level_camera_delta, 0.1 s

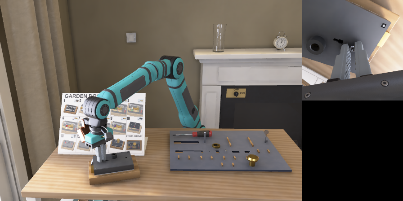R -224 604 1021, 0 100 0, -65 0 -76, 10. Camera 681, -1 33 94, 100 3 0

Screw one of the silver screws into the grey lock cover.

R500500500500569500490
